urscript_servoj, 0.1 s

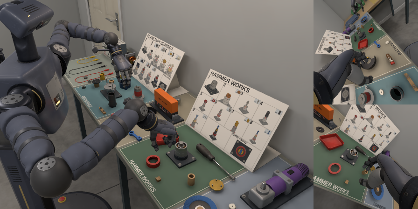R joints 87 58 -84 115 72 -61 31, 532 -187 173, 0 -1 -100, 87 49 0, 35, tips 15 22 124, 23 72 126, 6 71 125, -10 40 66, -21 39 60. L joints 62 104 -61 134 113 -53 -31, 343 311 180, 0 0 -100, -57 82 0, 49, tips 15 -15 124, 24 -79 125, 6 -79 125, -10 -41 66, -21 -39 60. Torso joints 676. Base. Camera 508 -972 836, 1 85 -53, 100 -2 -2
servoj([1.5200, 1.0188, -1.4685, 2.0009, 1.2513, -1.0693, 0.5407]) # right
rq_move(163) # right
set_thumb([0.015, 0.022, 0.124]) # right
set_index([0.023, 0.072, 0.126]) # right
set_middle([0.006, 0.071, 0.125]) # right
set_ring([-0.010, 0.040, 0.066]) # right
set_little([-0.021, 0.039, 0.060]) # right
servoj([1.0754, 1.8082, -1.0709, 2.3309, 1.9730, -0.9230, -0.5337]) # left
rq_move(124) # left
set_thumb([0.015, -0.015, 0.124]) # left
set_index([0.024, -0.079, 0.125]) # left
set_middle([0.006, -0.079, 0.125]) # left
set_ring([-0.010, -0.041, 0.066]) # left
set_little([-0.021, -0.039, 0.060]) # left
set_torso([0.676])
set_base([0.000, 0.000, 0.0000])

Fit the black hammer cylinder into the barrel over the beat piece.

servoj([1.5181, 1.0297, -1.4693, 2.0050, 1.2563, -1.0684, 0.5320]) # right
set_thumb([0.016, 0.022, 0.124]) # right
set_little([-0.021, 0.039, 0.059]) # right
servoj([1.1244, 1.9419, -1.2455, 2.2989, 2.1495, -0.9557, -0.9568]) # left
set_base([0.000, 0.000, -0.0002])
